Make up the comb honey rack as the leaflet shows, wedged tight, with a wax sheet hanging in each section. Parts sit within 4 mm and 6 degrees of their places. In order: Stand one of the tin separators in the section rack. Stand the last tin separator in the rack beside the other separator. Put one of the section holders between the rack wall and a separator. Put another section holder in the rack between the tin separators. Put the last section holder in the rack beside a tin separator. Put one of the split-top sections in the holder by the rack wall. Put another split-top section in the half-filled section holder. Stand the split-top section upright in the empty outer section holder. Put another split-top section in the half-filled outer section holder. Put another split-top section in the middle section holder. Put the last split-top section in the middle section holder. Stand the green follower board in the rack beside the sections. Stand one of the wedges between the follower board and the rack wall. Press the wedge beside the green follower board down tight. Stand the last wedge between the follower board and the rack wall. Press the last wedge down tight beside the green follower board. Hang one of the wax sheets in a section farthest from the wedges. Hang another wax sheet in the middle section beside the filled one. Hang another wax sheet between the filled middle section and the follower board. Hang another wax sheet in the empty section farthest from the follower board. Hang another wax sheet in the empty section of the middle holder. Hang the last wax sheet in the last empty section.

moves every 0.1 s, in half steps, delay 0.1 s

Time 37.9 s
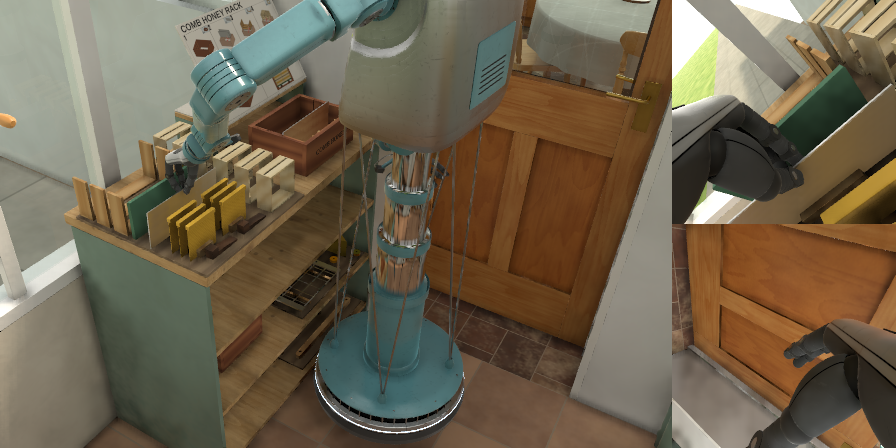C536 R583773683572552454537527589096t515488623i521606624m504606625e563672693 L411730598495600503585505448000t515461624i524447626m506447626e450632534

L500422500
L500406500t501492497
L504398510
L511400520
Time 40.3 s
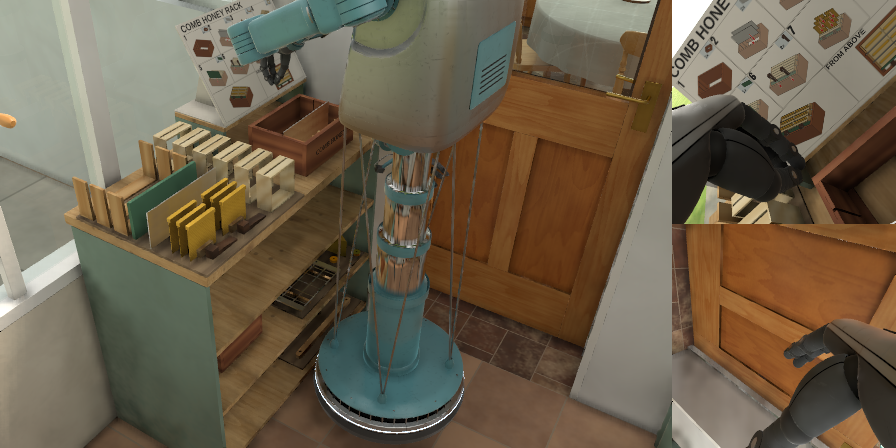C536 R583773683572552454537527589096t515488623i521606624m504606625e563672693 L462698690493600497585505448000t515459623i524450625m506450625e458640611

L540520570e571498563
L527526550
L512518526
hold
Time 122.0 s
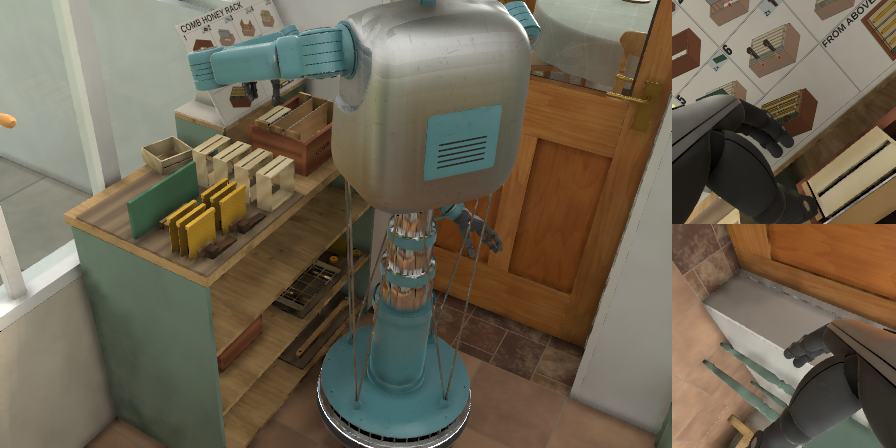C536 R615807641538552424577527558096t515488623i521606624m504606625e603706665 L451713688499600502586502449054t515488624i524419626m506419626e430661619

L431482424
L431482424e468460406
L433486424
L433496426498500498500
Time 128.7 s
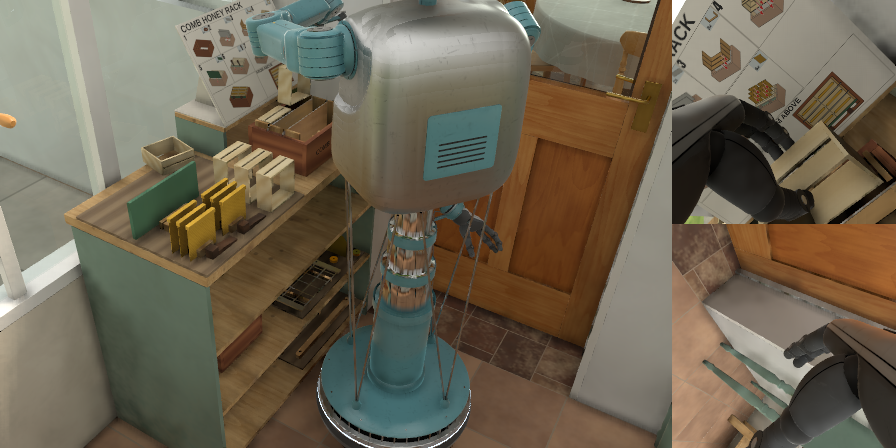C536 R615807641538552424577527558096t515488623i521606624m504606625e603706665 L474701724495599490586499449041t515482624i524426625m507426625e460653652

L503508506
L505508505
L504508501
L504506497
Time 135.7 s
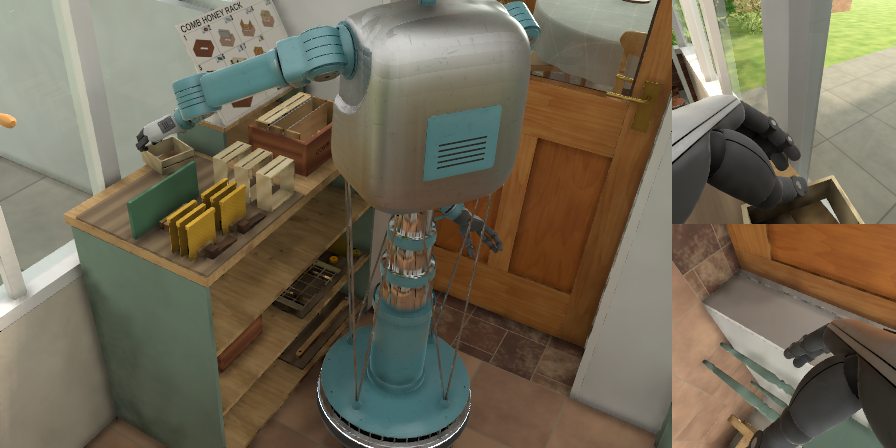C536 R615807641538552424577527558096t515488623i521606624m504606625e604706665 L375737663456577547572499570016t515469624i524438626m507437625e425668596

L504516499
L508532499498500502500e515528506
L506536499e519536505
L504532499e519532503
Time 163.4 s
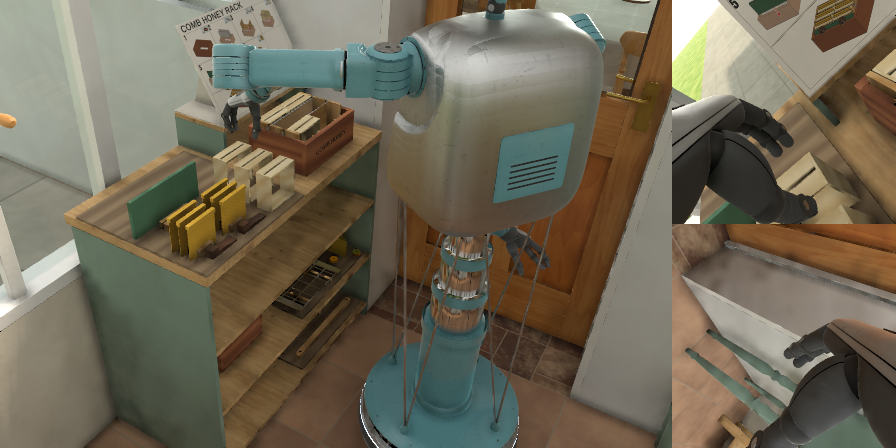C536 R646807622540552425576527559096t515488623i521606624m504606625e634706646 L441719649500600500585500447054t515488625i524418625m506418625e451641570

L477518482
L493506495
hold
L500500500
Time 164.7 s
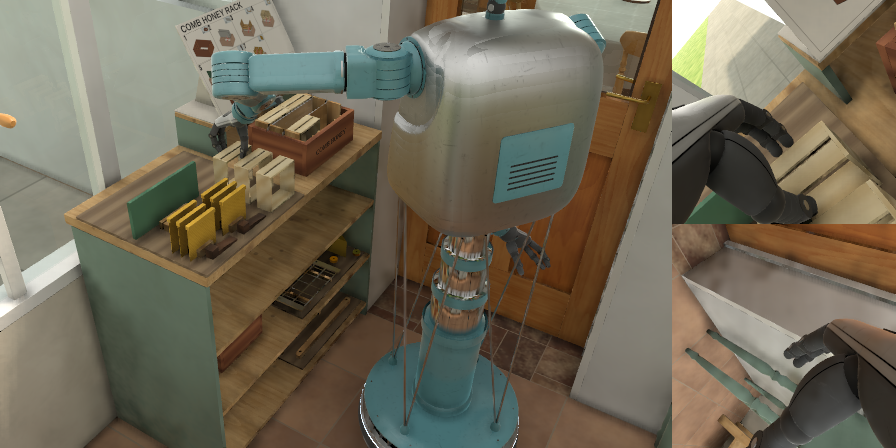C536 R646807622540552425576527559096t515488623i521606624m504606625e634706646 L435730644500600500586500448054t515488625i524418625m506418625e451644568

Lt500495500i500505500m500505500
Li500505500
Lt500495500i500505500m500505500
Lt500496500i500505500m500505500
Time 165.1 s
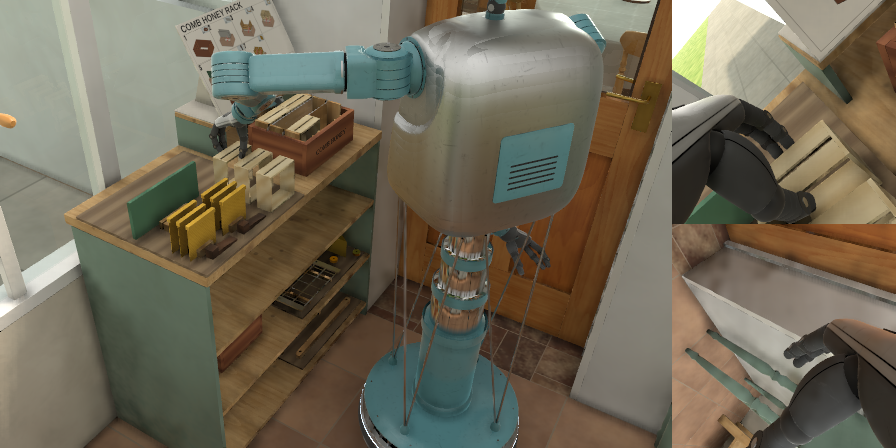C536 R646807622540552425576527559096t515488623i521606624m504606625e634706646 L435730644500600500586500448046t515484625i524423625m506422625e451644568

Lt500501500i500505500m500505500
Lt500497499i499501500m500501500
Lt501492498i499501499m500501499
Lt501486498i499502499m500502499
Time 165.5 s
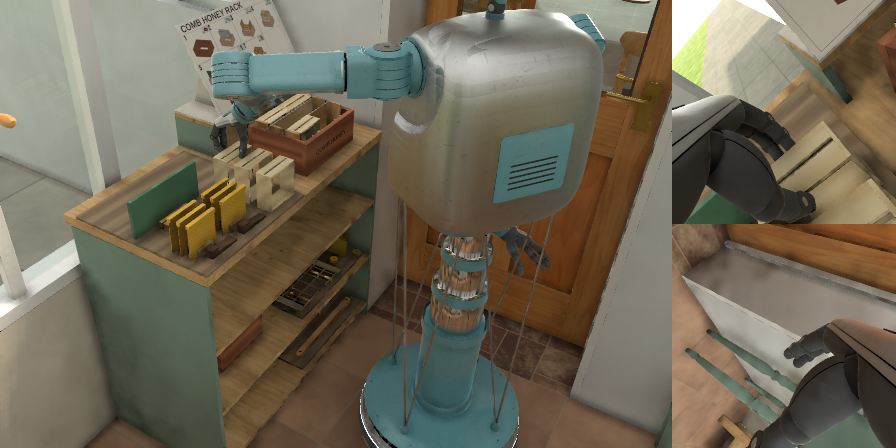C536 R646807622540552425576527559096t515488623i521606624m504606625e634706646 L435730644500600500586500448043t515485625i524426625m506426625e451644568

Lt501489499i500504500m500504499
Li500506500m500505499
Lm500506499
hold
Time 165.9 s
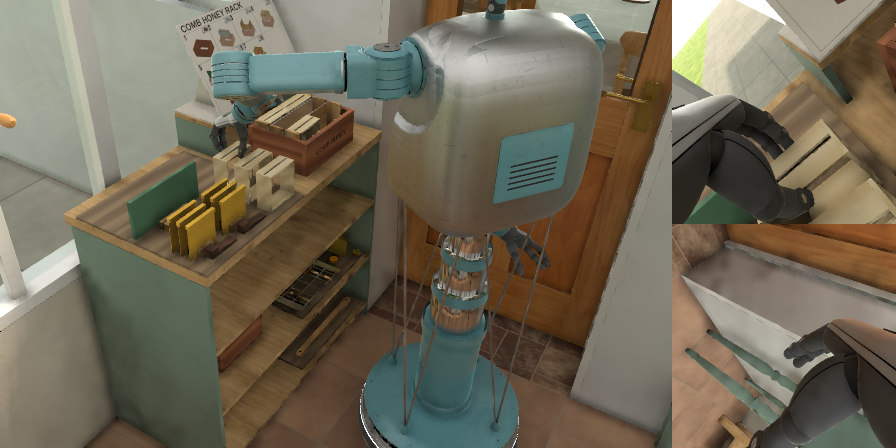C536 R646807622540552425576527559096t515488623i521606624m504606625e634706646 L435730644500600500586500448042t515481624i524424626m507424625e451644568

hold
L500496500
L502478500
L502456500
L502428500
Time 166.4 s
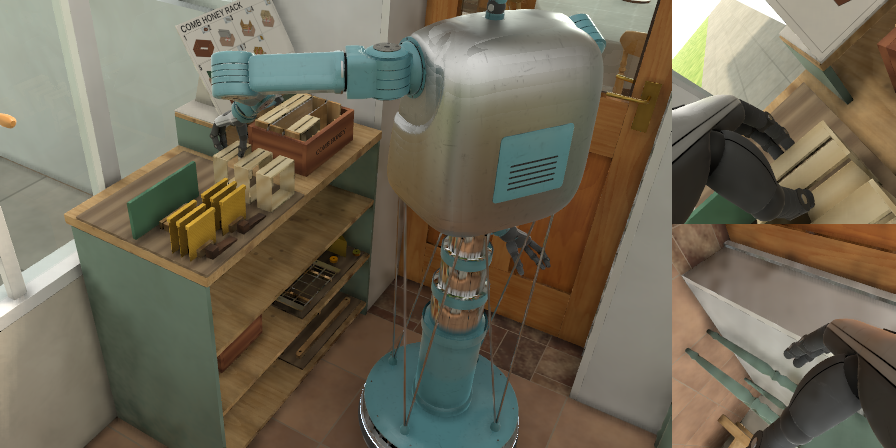C536 R646807622540552425576527559096t515488623i521606624m504606625e634706646 L435728644500600500586500448041t515482624i524425626m507425625e451643567

L502408502
L508400509
L519404519e500472498
L541428542498500500500e500470536
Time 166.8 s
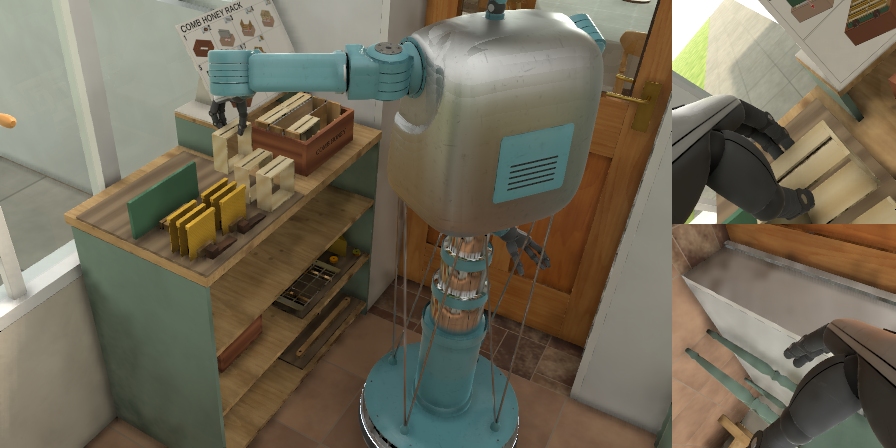C536 R646807622540552425576527559096t515488623i521606624m504606625e634706646 L436710644500600500586500448041t515482624i524425626m507425625e450639562

L561454565496500501500
L572480577496500501500
L574492579496500501500
L576496579496500503500
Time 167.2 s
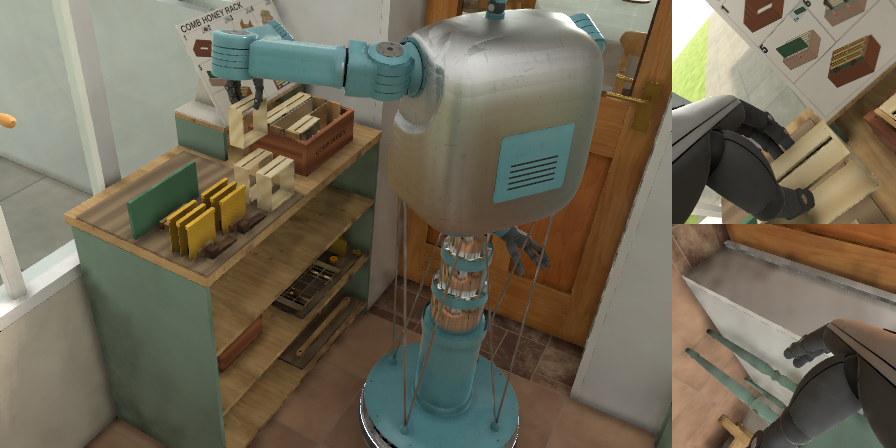C536 R646807622540552425576527559096t515488623i521606624m504606625e634706646 L447699656499600499586500448041t515482624i524425626m507425625e451634574

L578496578e531488600
L576498579498500502500e538488597
L576496579e546494596
L576498579498502500500e554502594
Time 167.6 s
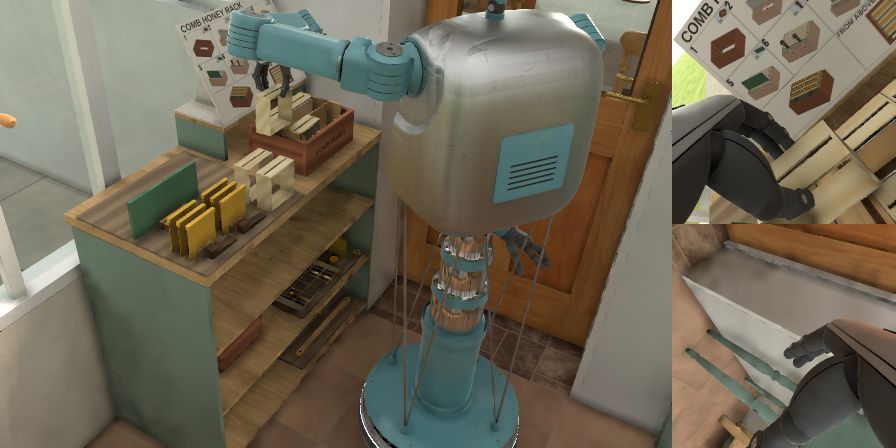C536 R646807622540552425576527559096t515488623i521606624m504606625e634706646 L463698673498600496586500449041t515482624i524425626m507425625e457632596

L576498579496502503500e561502589
L576496579e569502586
L578496578498500502500
L576498577
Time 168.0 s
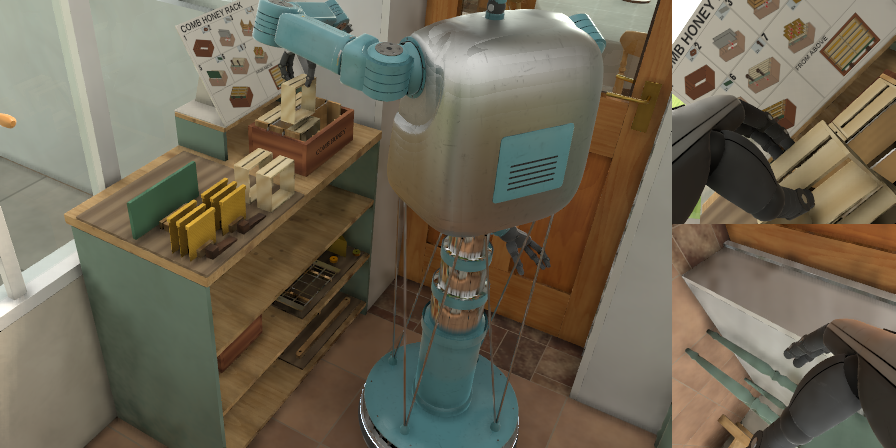C536 R646807622540552425576527559096t515488623i521606624m504606625e634706646 L480698690497600494585500448041t515482624i524425626m507425625e471632616

L573502575498500502500
L559508561
L544510543
L522506523
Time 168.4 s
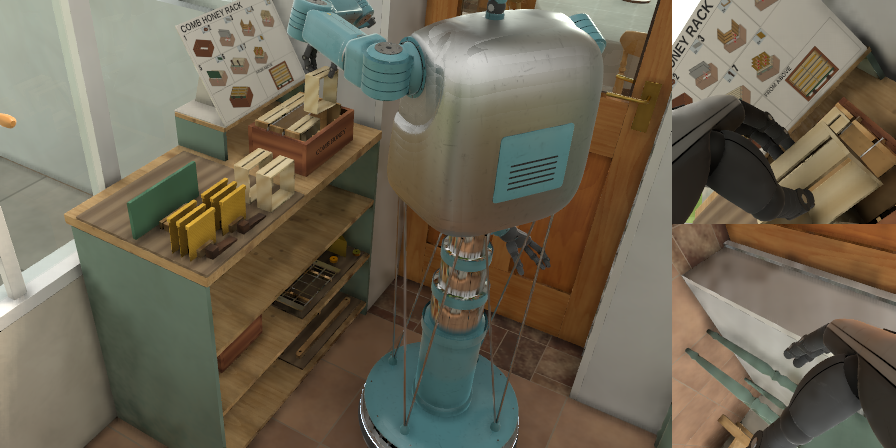C536 R646807622540552425576527559096t515488623i521606624m504606625e634706646 L495698706495600492586500448041t515482624i524425626m507425625e488636630

hold
L498500500
hold
hold
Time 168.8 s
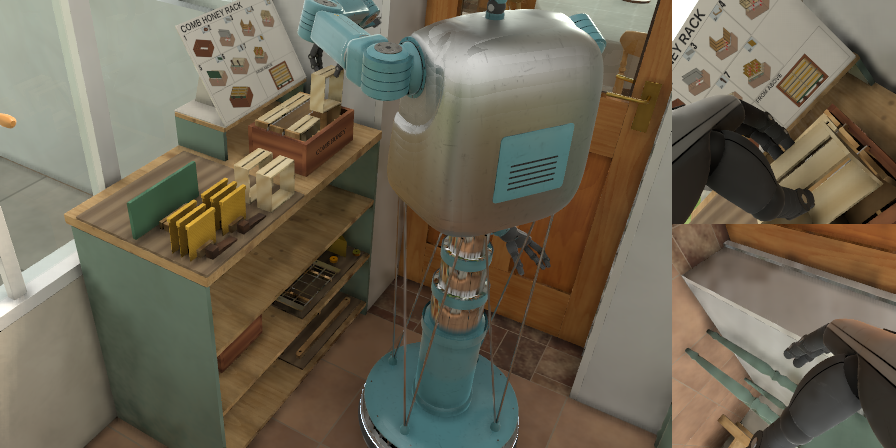C536 R646807622540552425576527559096t515488623i521606624m504606625e634706646 L498699709495600493586500448041t515482624i524425626m507425625e492637633

hold
L498506502500500502500t500490499
L498510502
L498512502500502502500
L500512502
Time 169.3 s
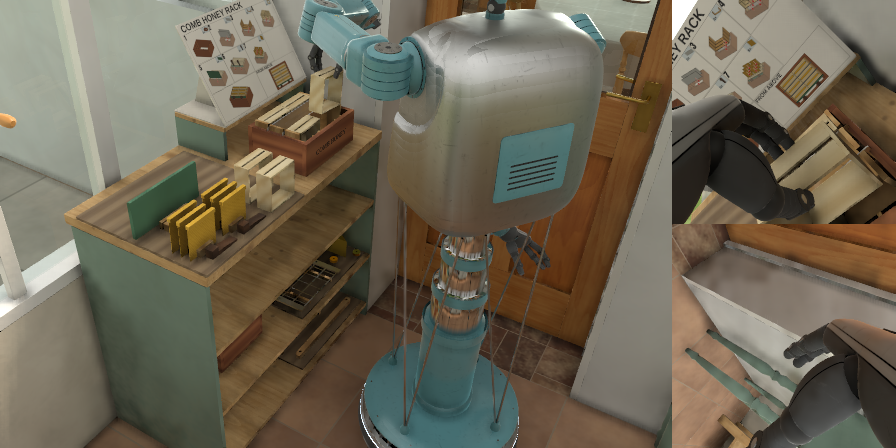C536 R646807622540552425576527559096t515488623i521606624m504606625e634706646 L497700709495600493586501448041t515482625i524425626m507425625e493638633

L503510504
L505508505
L503510504
L500512500
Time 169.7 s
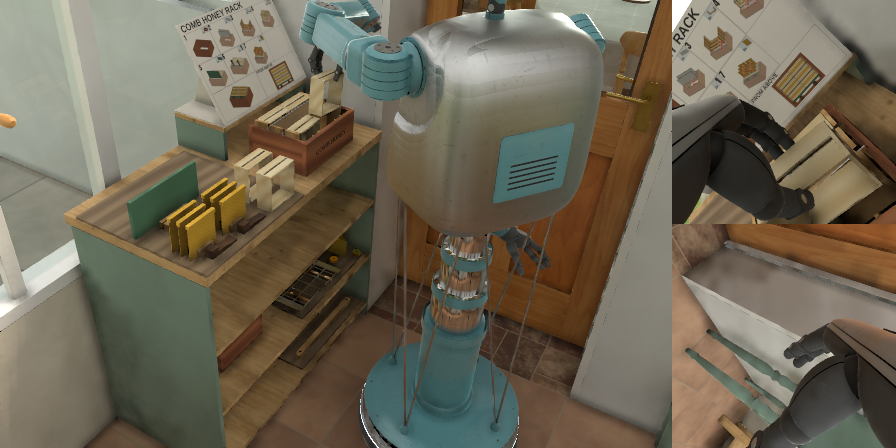C536 R646807622540552425576527559096t515488623i521606624m504606625e634706646 L498702710494600493585501447041t515482625i524425626m507425625e494639633

L498514498502498498500
L497512496504500497500e491500497
L495512493506500497500e482494491
L493512493506500497500e482498491
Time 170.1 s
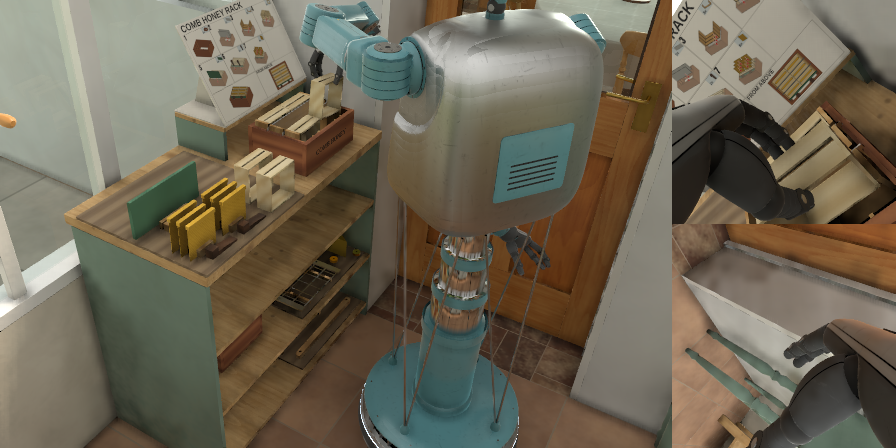C536 R646807622540552425576527559096t515488623i521606624m504606625e634706646 L497705709495600494585501448041t515482625i524425626m507425625e493640633

L495508497504500497500e487506492
Le496506499
L500500500
hold
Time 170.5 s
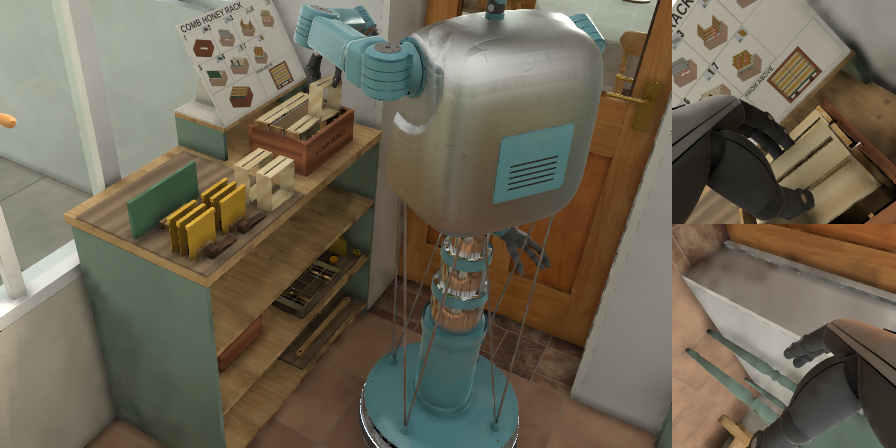C536 R646807622540552425576527559096t515488623i521606624m504606625e634706646 L497707709497600497585501448041t515482625i524425626m507425625e490641632

L500504500
L500522498502500500500
L497542496504500499500
L495556497506498497500
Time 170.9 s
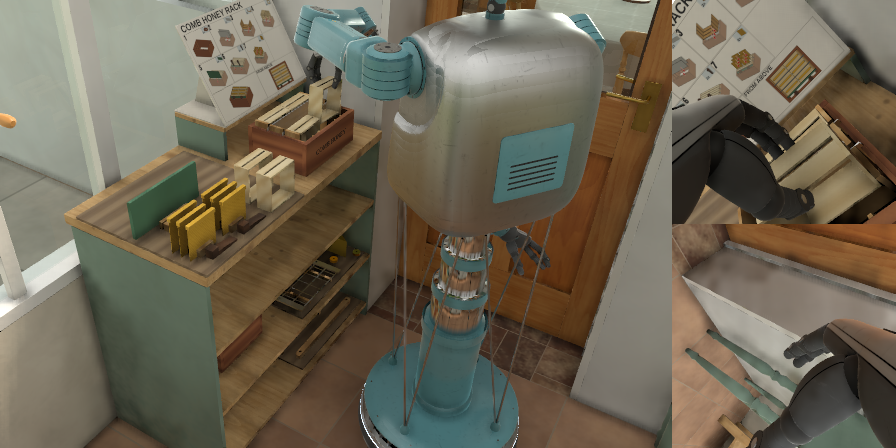C536 R646807622540552425576527559096t515488623i521606624m504606625e634706646 L497709709497600497585502448041t515482625i524425626m507425625e490642631

L495560497506498497500
L497558496506500497500e502528498
L499552496506500499500e502524498
L500540498e506520499
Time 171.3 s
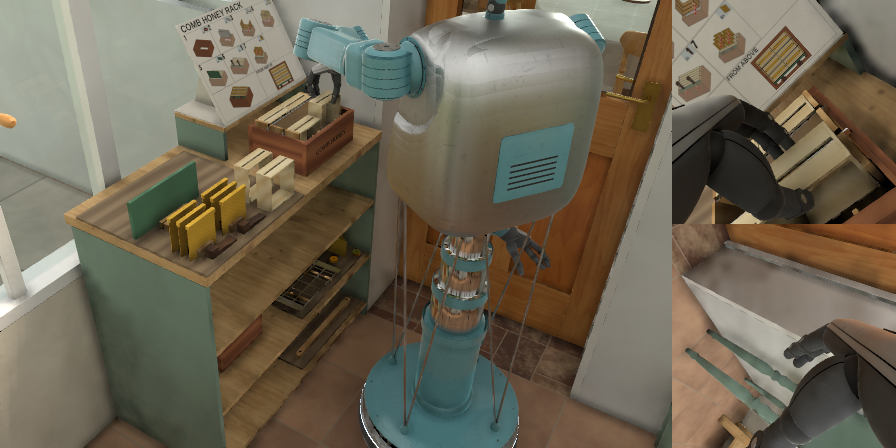C536 R646807622540552425576527559096t515488623i521606624m504606625e634706646 L496721708499600501586502448041t515482625i524425626m507425625e490648631

L500528498t500492499i500504499m499503499
L500514500t500497500i500501500m500501500
Lt500501500i500499500m500499500
Lt500501500i500499500
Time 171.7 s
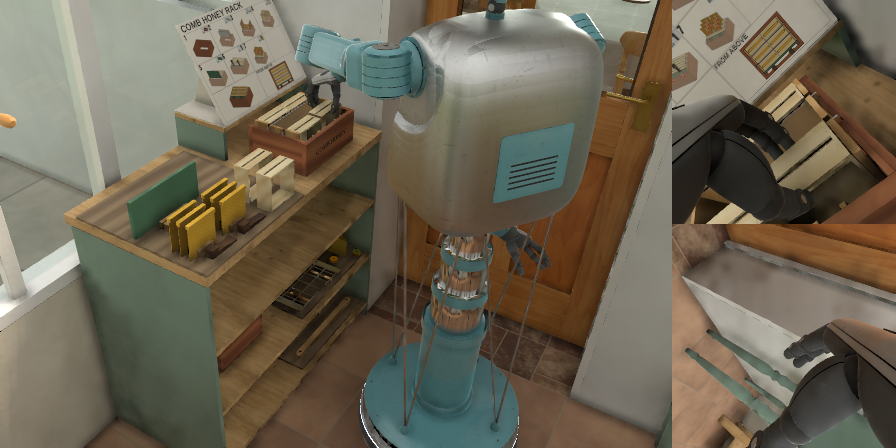C536 R646807622540552425576527559096t515488623i521606624m504606625e634706646 L496727708498600503586503449042t514482625i524425626m506425625e491652631

L500500500t500502500i500498500m500498500
Lt500502500i500497500m500497500
Lt500505500i500495500m500494500
Lt501503500m500496500
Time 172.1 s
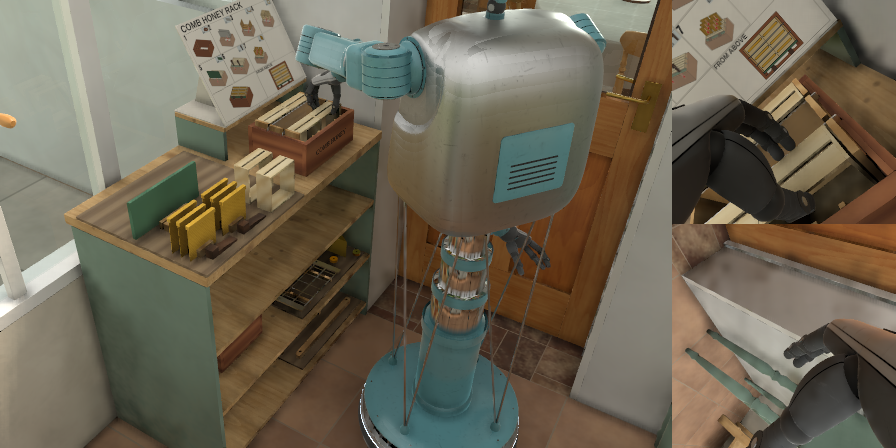C536 R646807622540552425576527559096t515488623i521606624m504606625e634706646 L496727708498600503586503449047t514485625i524423626m507423625e491652631

hold
hold
hold
hold
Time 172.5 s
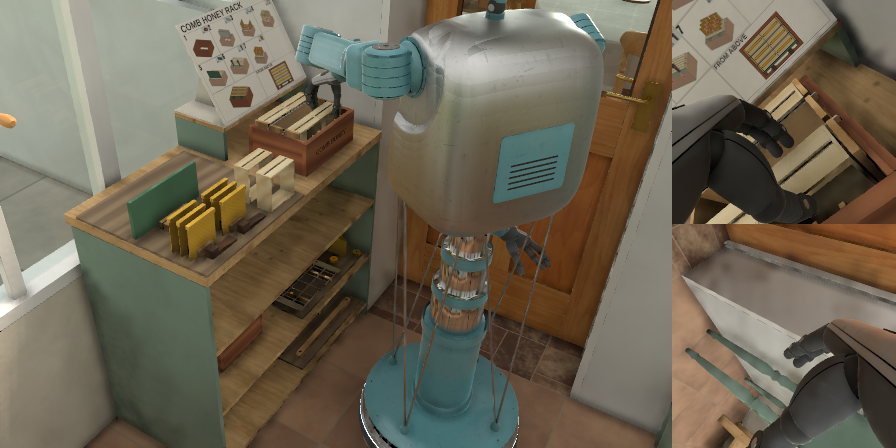C536 R646807622540552425576527559096t515488623i521606624m504606625e634706646 L496727708498600503586503449053t515488625i524419626m507419625e491652631

L492486489m500499500
L484474474
L465476449500500498500
L451490425
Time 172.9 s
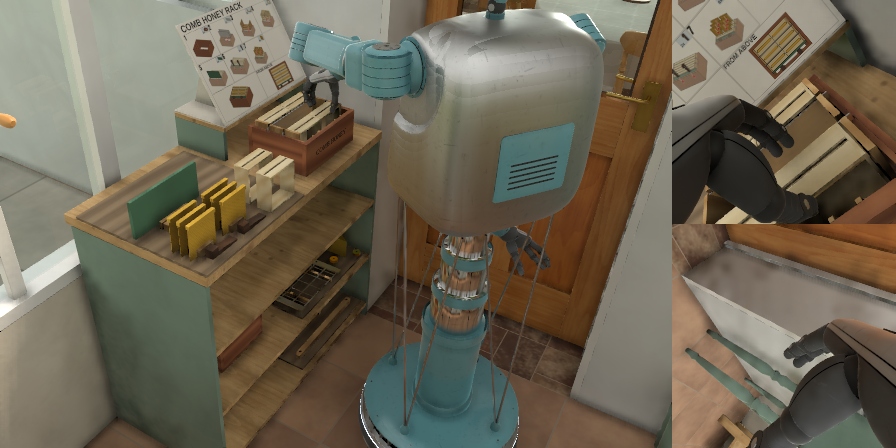C536 R646807622540552425576527559096t515488623i521606624m504606625e634706646 L493724704498600503586503448054t515488625i524419626m507418625e487650629

L443496414e419476436
L445496412498500500500e429476437
L445496414e434480430
L445496412496500499500e439484425
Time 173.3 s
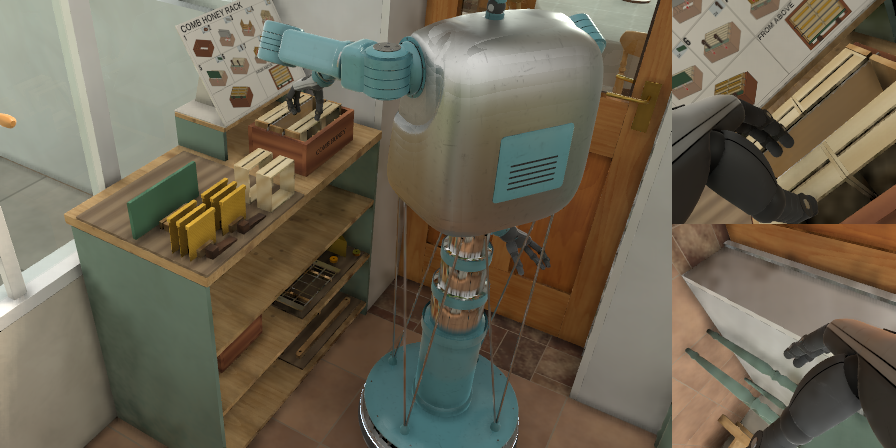C536 R646807622540552425576527559096t515488623i521606624m504606625e634706646 L482723686499600503586503448054t515488625i524419626m507418625e471645616

L443496412e445482422
L445496412
L445496414
L443496414498502500500
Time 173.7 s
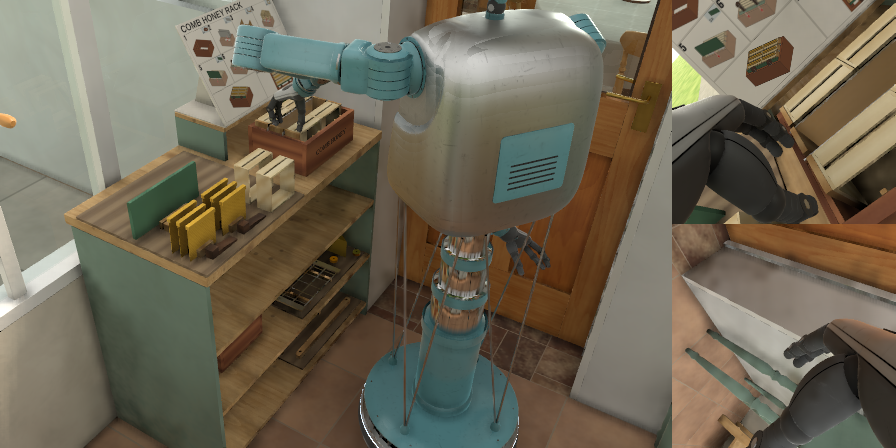C536 R646807622540552425576527559096t515488623i521606624m504606625e634706646 L470721667499600502586501448054t515488625i524419626m507418625e459641599

L443496414
L445496414498500498500
L445500414e484492403
L448502417498500500500
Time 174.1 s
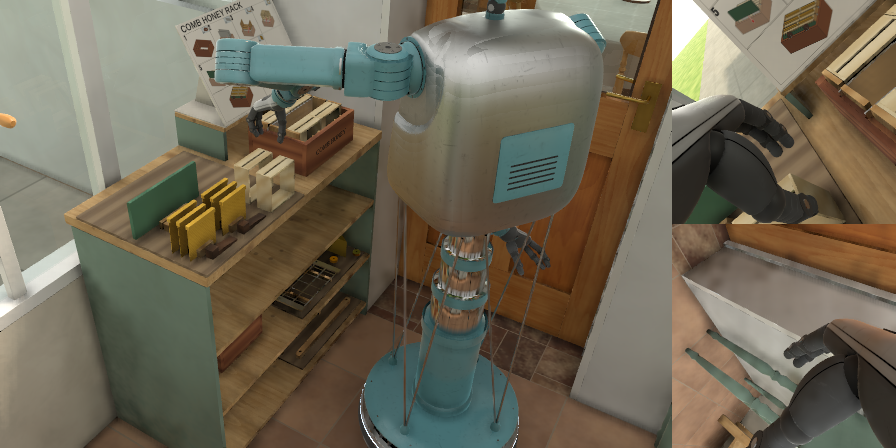C536 R646807622540552425576527559096t515488623i521606624m504606625e634706646 L458721648500600501585501448054t515488625i524419626m507418625e451641577

L459508434
L470510452498500500500
L484508474
hold
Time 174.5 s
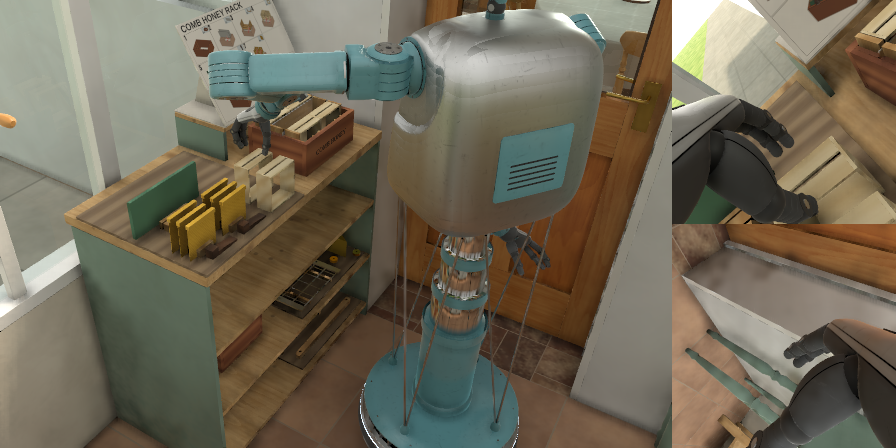C536 R646807622540552425576527559096t515488623i521606624m504606625e634706646 L450722635500600500585500447054t515488625i524419626m507418625e451640561

hold
hold
L500516500
L500530500
L500536500498498498500e500518512
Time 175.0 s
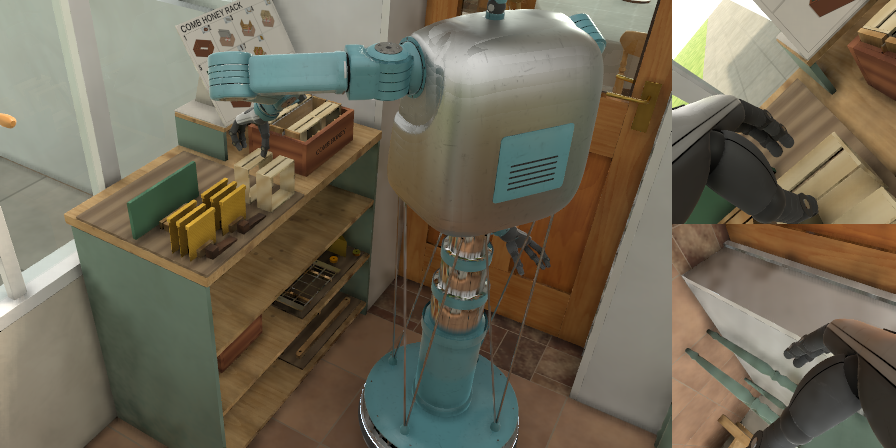C536 R646807622540552425576527559096t515488623i521606624m504606625e634706646 L450724635500600500585500447054t515488625i524419626m507418625e451641560

L500532500e500514512
L500520500e499506508
Le500504500
hold
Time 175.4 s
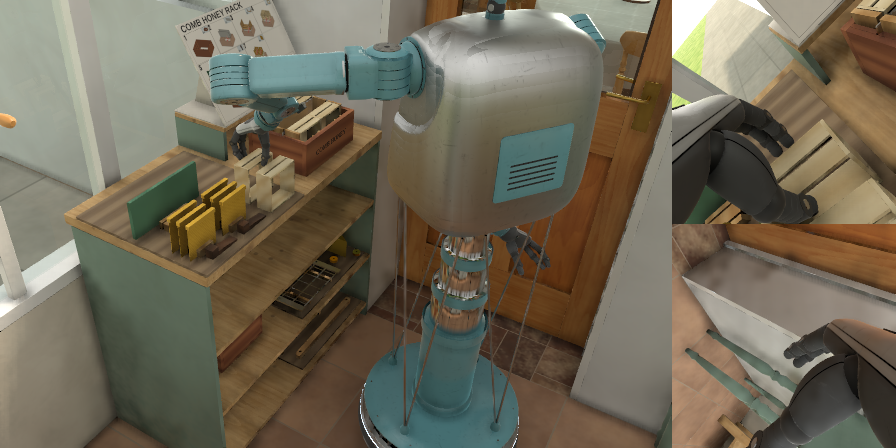C536 R646807622540552425576527559096t515488623i521606624m504606625e634706646 L450730635501600499586499448054t515488625i524419626m507418625e451643563

Lt500497500i499503500m500503500
Lt500495500i499505500m500505500
Li500505500m500505500
Lt500495500i500506500m500505500
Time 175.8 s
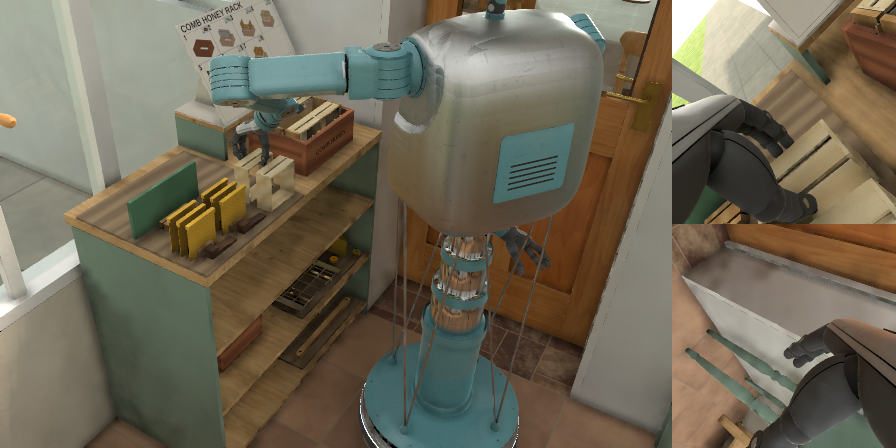C536 R646807622540552425576527559096t515488623i521606624m504606625e634706646 L450730635500600499586499448049t515485625i524422626m507421625e451644562

Lt500495500i500506500m500505500
Lt500500499i500501500m500505500
Lt500497499i500502499m500501499
Lt500492499i500504499m500501499
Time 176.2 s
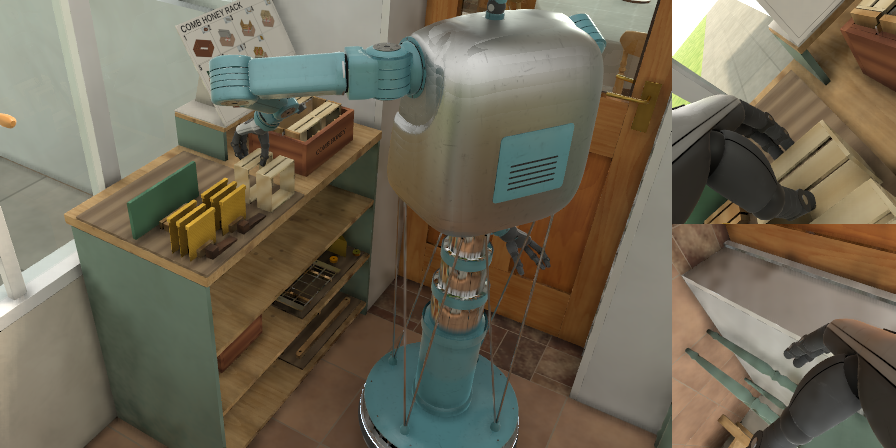C536 R646807622540552425576527559096t515488623i521606624m504606625e634706646 L450730635500600499586499448043t515484625i524426626m507425626e451644562

Lt501488498i499505499m500503499
Lt501488498i499505499m500504499
Li499506499m500505499
hold
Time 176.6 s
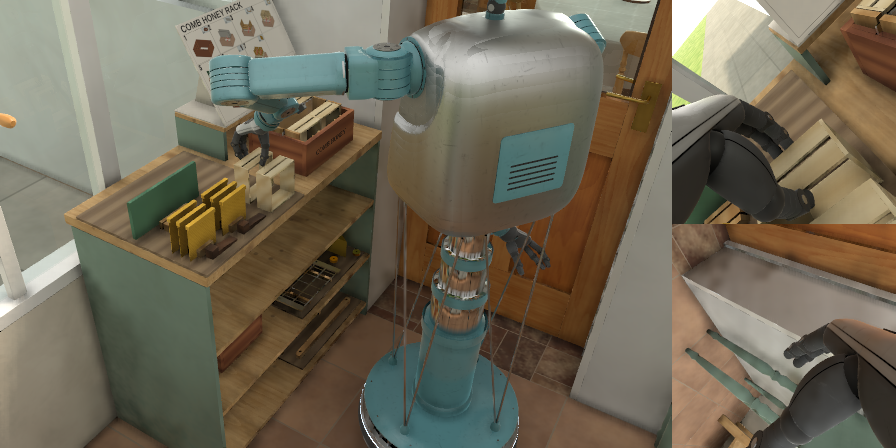C536 R646807622540552425576527559096t515488623i521606624m504606625e634706646 L450730635500600499586499448041t515482624i524426625m507425625e451644562

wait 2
L500498500
L500480500
L500458500
L500434500
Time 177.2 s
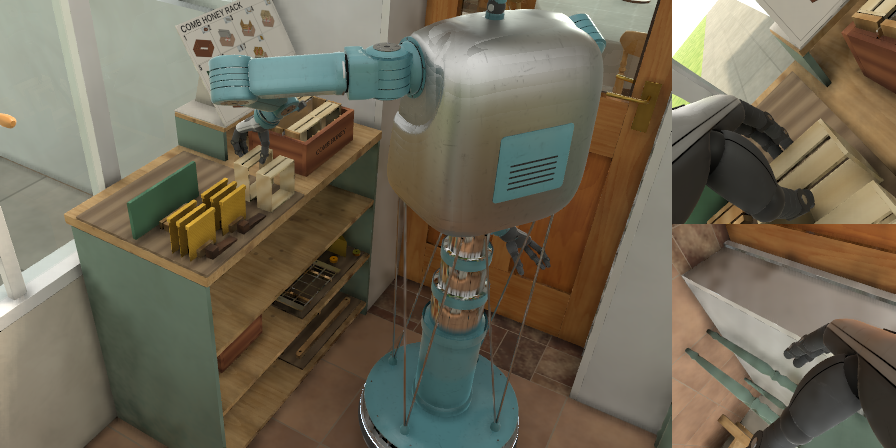C536 R646807622540552425576527559096t515488623i521606624m504606625e634706646 L450727635500600499586499448041t515482624i524426625m507425625e451644562

L502418502
L509412515
L516416534500500502500e497472517
L526438561501500504500
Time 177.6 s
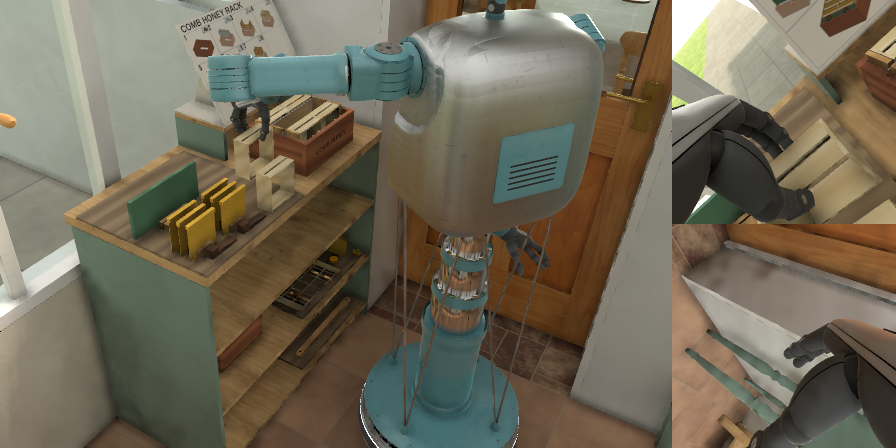C536 R646807622540552425576527559096t515488623i521606624m504606625e634706646 L451710637500600499586499448041t515482624i524426625m507425625e451640557

L536460581499500506500
L539474591499500506500
L540476593499500506500
L540478593499500508500
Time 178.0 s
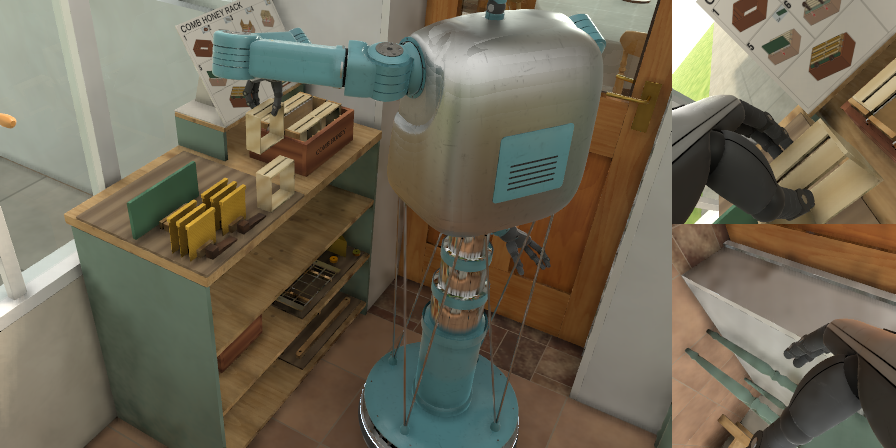C536 R646807622540552425576527559096t515488623i521606624m504606625e634706646 L458701654496600499585503448041t515482624i524426625m507425625e451635574

L542478592501500508500e531484600
L542478592501502506500e538482595
L539480591501502506500
L539490589501500508500
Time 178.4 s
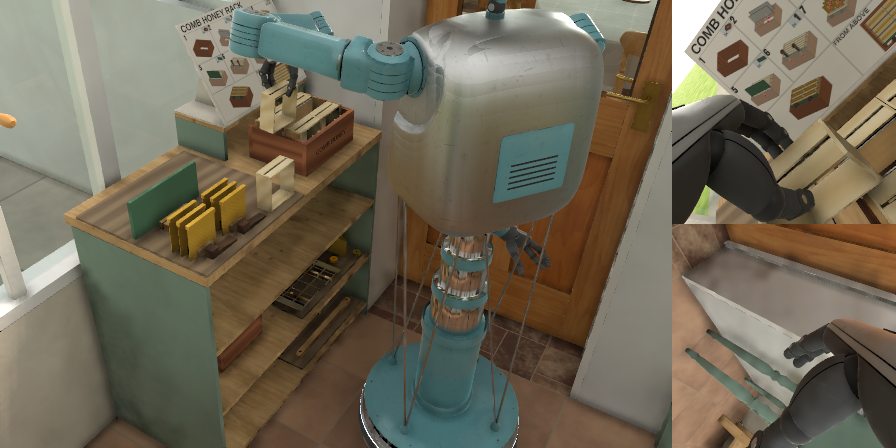C536 R646807622540552425576527559096t515488623i521606624m504606625e634706646 L466697674491600499585507448041t515482624i524426625m507425625e457632596

L538500585501500508500
L532512570
L520520547
L508514523502500502500
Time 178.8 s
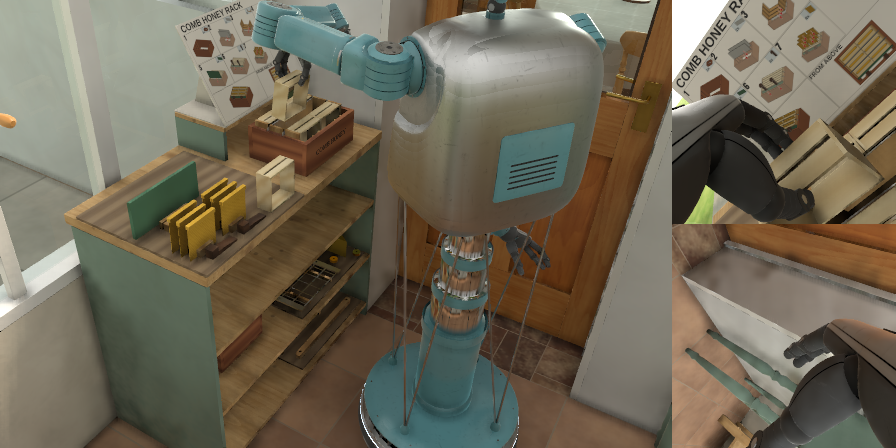C536 R646807622540552425576527559096t515488623i521606624m504606625e634706646 L474697690487599499585510448041t515482624i524426625m507425625e468633613

hold
L500500500
hold
L502502498
